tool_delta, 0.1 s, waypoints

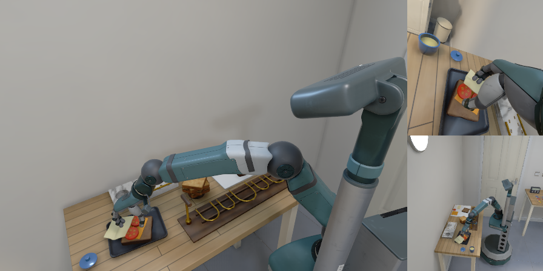R -270 650 554, 3 100 0, -99 3 12, 54, tips 15 13 124, 21 82 125, 4 83 125. Camera 731, -2 50 86, 100 4 0

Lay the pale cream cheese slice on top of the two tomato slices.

R501500518501502503491t500509500i500494500m500496500
